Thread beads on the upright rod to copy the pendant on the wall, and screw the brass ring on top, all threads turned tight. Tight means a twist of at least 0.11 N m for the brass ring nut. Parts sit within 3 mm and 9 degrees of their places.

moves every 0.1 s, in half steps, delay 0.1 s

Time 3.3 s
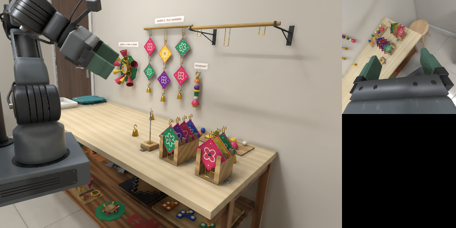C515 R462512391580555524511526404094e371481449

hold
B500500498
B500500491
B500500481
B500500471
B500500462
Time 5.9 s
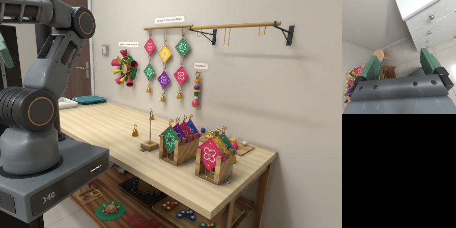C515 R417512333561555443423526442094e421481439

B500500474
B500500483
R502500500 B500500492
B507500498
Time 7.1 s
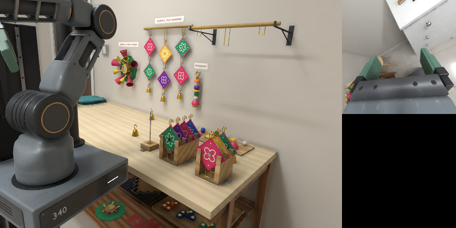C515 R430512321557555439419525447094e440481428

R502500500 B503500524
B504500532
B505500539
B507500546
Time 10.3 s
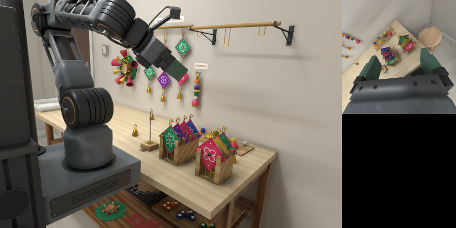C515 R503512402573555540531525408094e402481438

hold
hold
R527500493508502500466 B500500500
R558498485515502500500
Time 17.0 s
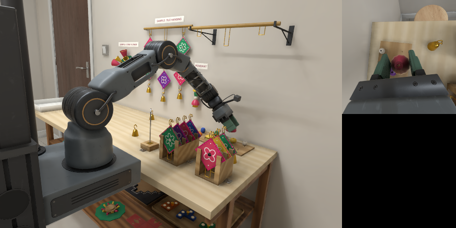C515 R573578484560573468452501412045e489502451

R410426496500498502500
R404434496500498502500
R400440495500498502500
R396444496498498500500
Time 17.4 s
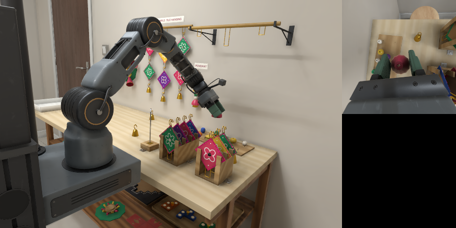C515 R554562483561573469454501411045e476485445

R394448496498498500500
R392454497
R389460496500498502500
R387466496
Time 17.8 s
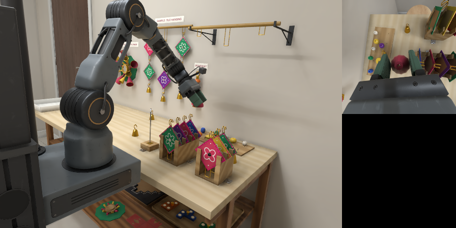C515 R529551483561573470456500410045e458472435

R385472497500498502500
R384482497
R381492496498498500500
R381504496498498500500
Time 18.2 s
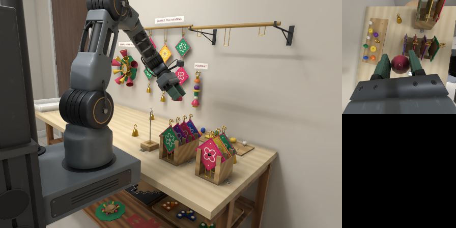C515 R508546482562573471457501410045e450468429

R384514497500498502500
R388526498500498502500
R394534498499498502500
R413534498499498502500
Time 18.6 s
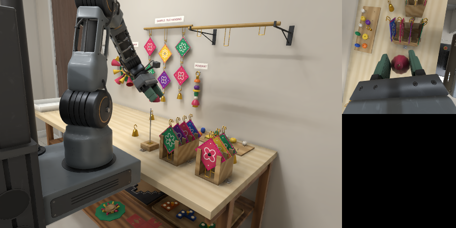C515 R482550481563573472459500409045e442466424

R435530498
R465520499
hold
hold
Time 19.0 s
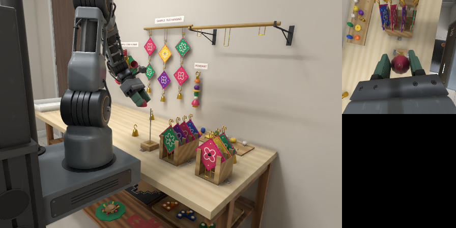C515 R473554481562573472460500408045e440466426

hold
hold
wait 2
R518498497
R536496497
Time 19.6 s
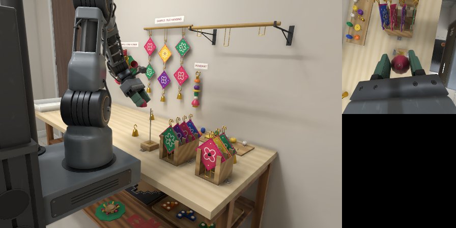C515 R474554481562573472460500408045e440466426

R548496494
R544498495
R528504497
R512508499
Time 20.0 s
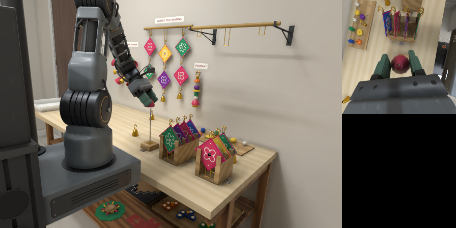C515 R483554480562573472460500409045e442466425

R504512499
R502512500
R500512500
R498512500
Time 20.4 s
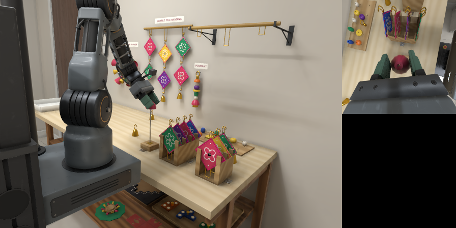C515 R484557480562573472460500408045e442467427

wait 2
R500500500
hold
R500504500
R500524500
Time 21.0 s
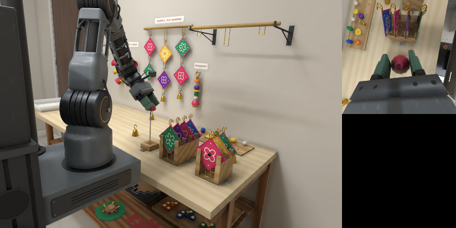C515 R483558480562573472460500408045e442467428

R500546500
R500562502
R500568502
R500570500499500496500
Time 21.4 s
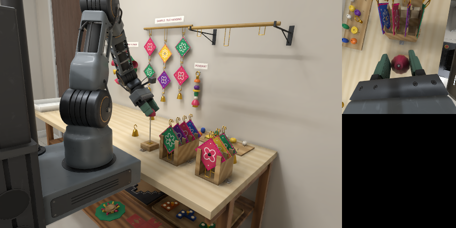C515 R483568480562573472460500409045e444470436

R500568500498500490500
R498566500493500479500
R497564503489500472500
R497560503487500472500
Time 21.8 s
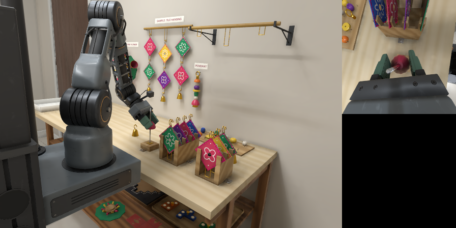C515 R483582480570565469460500409045e443479452

R496554501490500478500
R500546500495500487500
R500536500499500496519
R499518502500500500500
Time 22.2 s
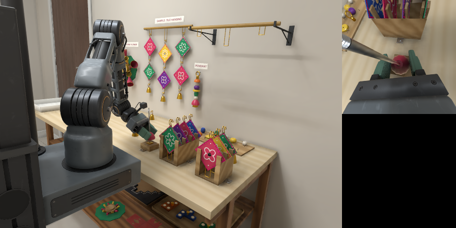C515 R483592480578553466460500409045e442487461

R499506502
hold
hold
hold
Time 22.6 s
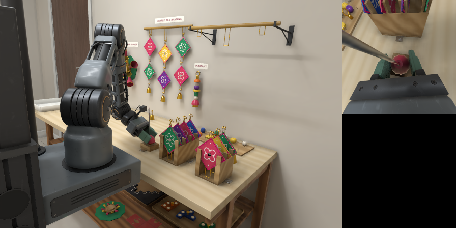C515 R483594480578553466460500409045e442489463

hold
hold
hold
hold
hold
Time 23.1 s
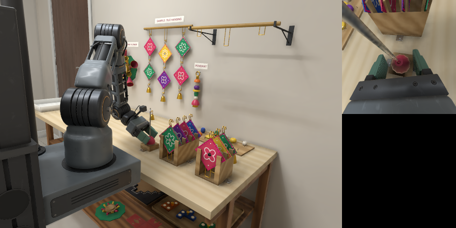C515 R483594480578553466460500408064e442489463

hold
hold
hold
hold
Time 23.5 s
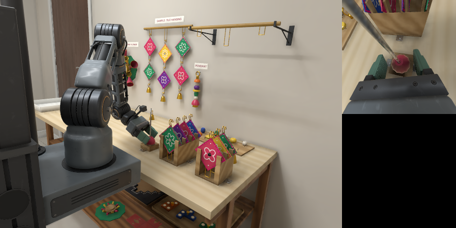C515 R483594480578553466460500408064e442489463

hold
R476488510
R452474523
R435464537500498500500
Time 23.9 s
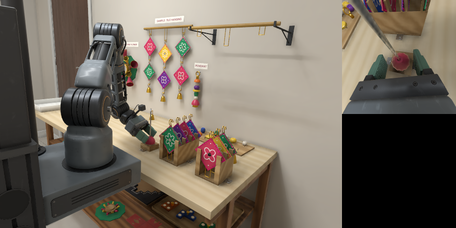C515 R480593482578553466460500409064e441489463

R443462550500496502472
R487470569500490502500
R539480581500484502500
R583488572500480502500
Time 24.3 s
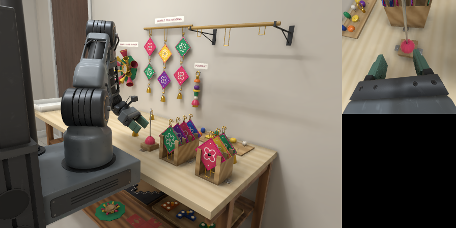C515 R473586494579554470464500407061e435487461

R603490554500480502500
R614490535500480502500
R620492523502478501500
R620492510502478500500
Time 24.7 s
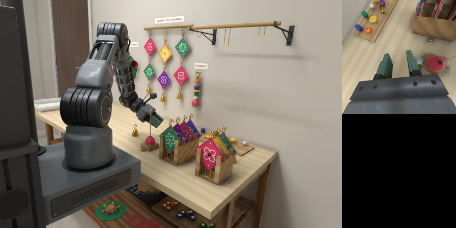C515 R494584504581556481477499403036e445488462

R619492504502480500500
R620494500500482502500
R619494496500482502500
R620494492500480502500
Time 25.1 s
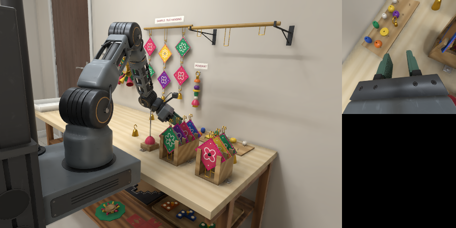C515 R518583505582557492491500400036e457487459

R617494488500480502500
R618494486500482502500
R618496486500482500500
R618498486500482500500
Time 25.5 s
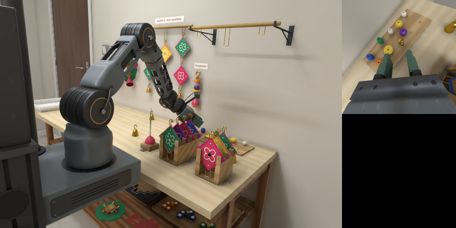C515 R543582503581558503504500400036e469488454

R618498484500482502500
R618498484500482502500
R618502484499482502500
R616506485499480502500
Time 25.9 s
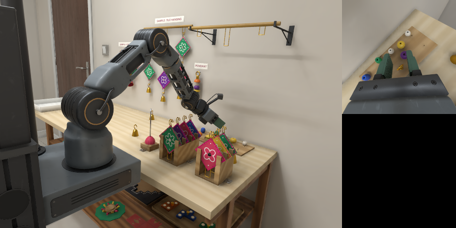C515 R570582500579560514518500402036e484494449

R616508486500480502500
R614518485500480502500
R604530488499480502500
R570542492498484500500
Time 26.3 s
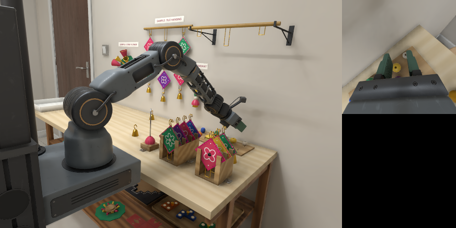C515 R593586498575562525531500405036e497506445

R534548497500488500500
R510534499
hold
R502500500
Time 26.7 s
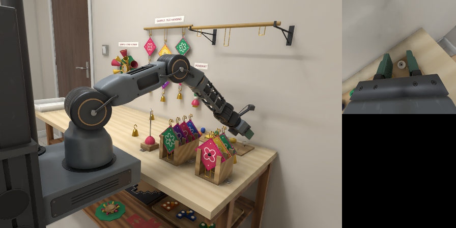C515 R597592497573562529536500407036e500513445

hold
hold
hold
hold
R500512500
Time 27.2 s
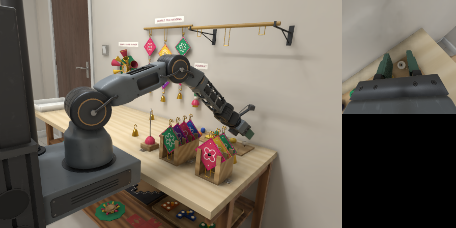C515 R597592497573562529536500407036e500513445

R500526502
R502534501
R502534501
R500526500
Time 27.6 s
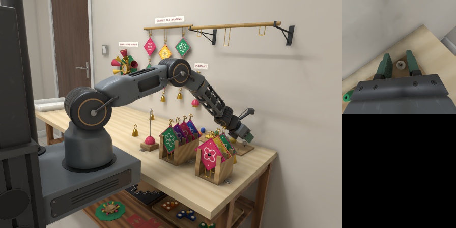C515 R597598497573562529536500407036e502517446

R500518500500500500464
R500510500
hold
hold
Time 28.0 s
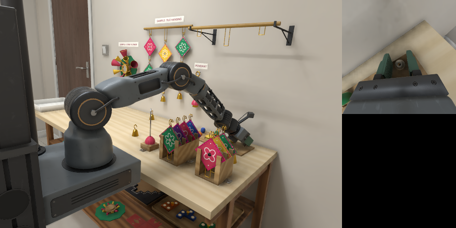C515 R597601497573562529536500407036e502519446

hold
hold
hold
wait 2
R500474500
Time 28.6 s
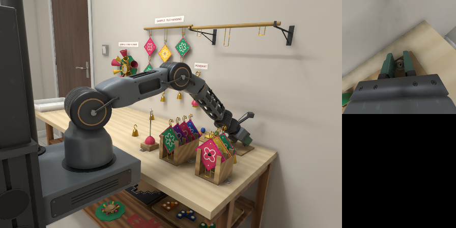C515 R597601497573562529536500407023e502519446

R496444499
R472422495500504500500
R446420491500506500500
R425422488500508500500
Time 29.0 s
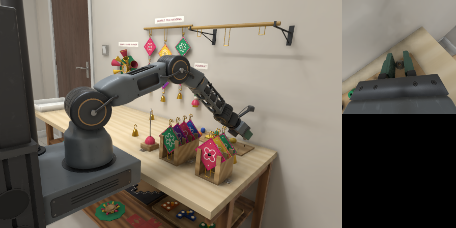C515 R594589497574561528535500406023e497506445

R414432485500508500500
R405438485500508500500
R403442484499508502500
R403442484499508502500
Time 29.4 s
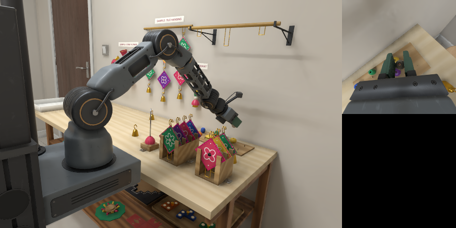C515 R576574494576561524530500405023e483488441

R401444484500508500500
R399446485500508500500
R401448484500508502500
R401448484500508502500
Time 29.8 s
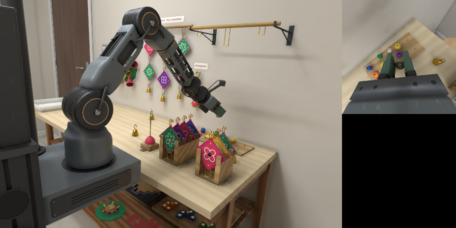C515 R555562491577561520525500403023e468475435

R399452485500506500500
R395456486498506500500
R395460486499508502500
R395464484500508502500
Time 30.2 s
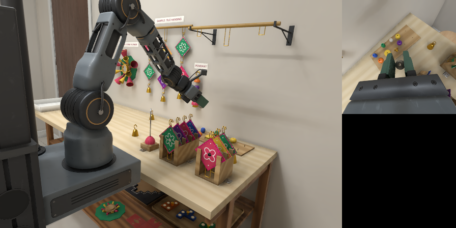C515 R537553489577561517521500402023e457469428

R392470482500508500500
R388480483500508500500
R388490483499510502500
R388498483499510502500
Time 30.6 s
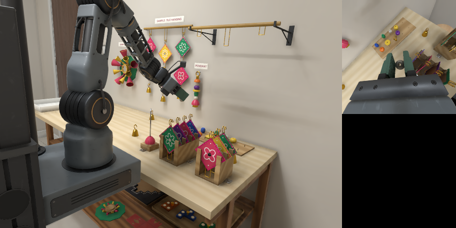C515 R512546485578561512515500401023e443464415

R389508485500508502500
R391520485500508502500
R397530485500508500500
R416532489498506500500
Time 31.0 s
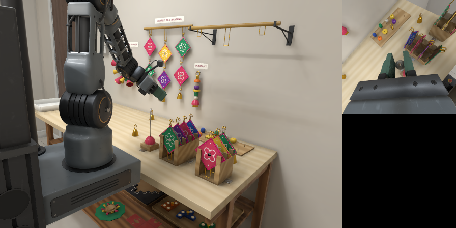C515 R489548482579562507509500400023e440464412

R440528493498504500500
R468518496500504502500
hold
hold
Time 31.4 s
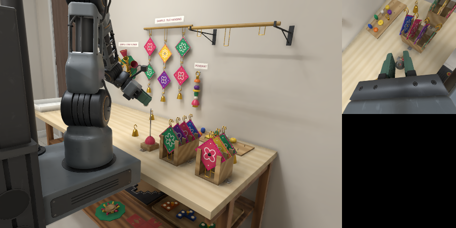C515 R478552480579561505506500400023e439464414

hold
hold
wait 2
R517500504
R535500507
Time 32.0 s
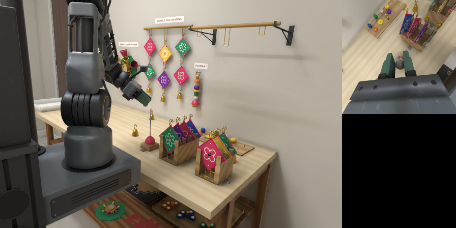C515 R478552480579562505506500400023e439464414

R533504506
R519508503
R506510500
R502512500
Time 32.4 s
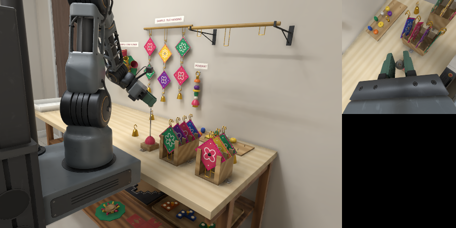C515 R484554481578562505506500400023e440464417

R500512500
R500512500
R500508500
hold
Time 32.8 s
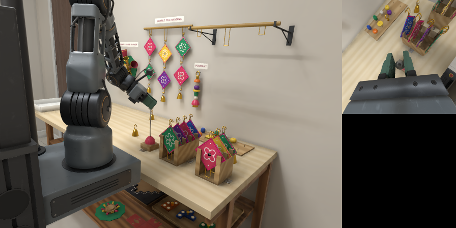C515 R484556481579562505506500400023e440465419

hold
R500522500
R500544500
R500560502
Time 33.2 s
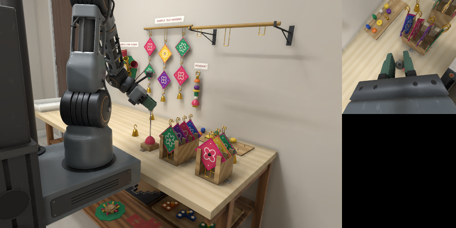C515 R484561481579562505506500400023e440465423

R500566500
R500568500
R500568500
R500566500
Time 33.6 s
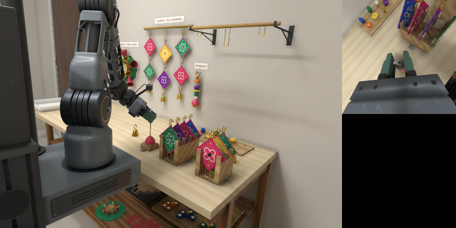C515 R484573481579562505506500400023e441468432

R500564500
R500552502
R500538500500500500518
R500518500
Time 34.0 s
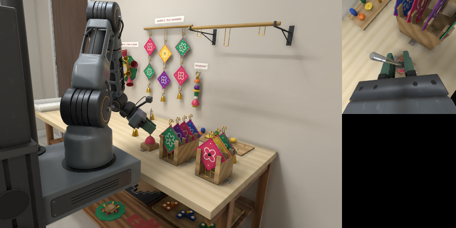C515 R484585481579562505506500400023e442474445

R500506500
hold
hold
hold
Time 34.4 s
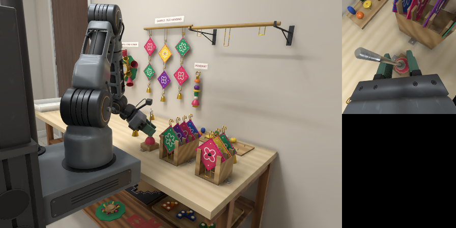C515 R484587481579562505506500400040e442476448

hold
hold
R475488498
R448476499
R426466503
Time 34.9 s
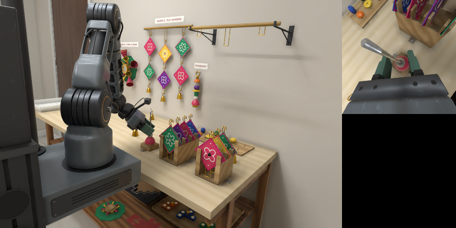C515 R481585481579562505506500400041e441475447

R425464515498500500497
R453470551500496500500
R491480585500494498500
R537490596500494498500
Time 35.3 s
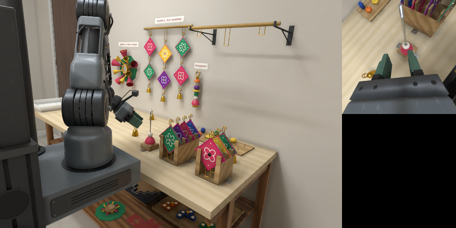C515 R469578491579561506508500400038e435474444

R568492586501492498500
R588494568501490498500
R599498557501492496500
R605500547501492496500
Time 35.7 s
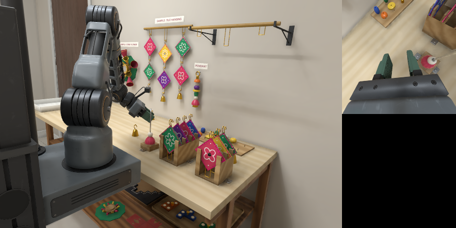C515 R486577506579560510513499401038e442478451

R609500540501492496500
R612498533501492498500
R613500529501492498500
R612502527501492498500
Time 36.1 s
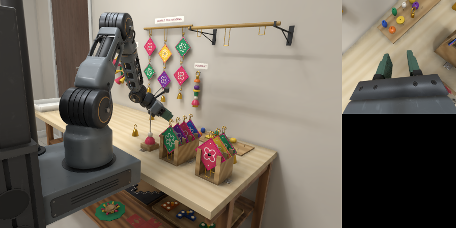C515 R506578513580559514518500402038e450481453

R613502522501494498500
R613502522501494496500
R615504520501494496500
R613506520501492498500
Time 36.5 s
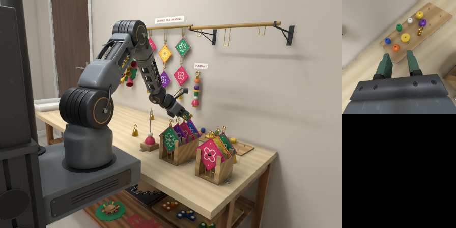C515 R532579518580557518522499403038e465488456

R613508520501492498500
R613510520501492498500
R613516520501492498500
R608526520501492496500
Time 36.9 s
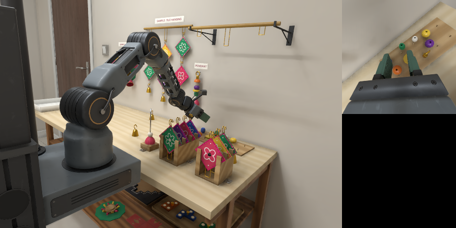C515 R555581523580556523528500404038e477498458

R598538518501494496500
R563548513501494498500
R530548505
R507532502
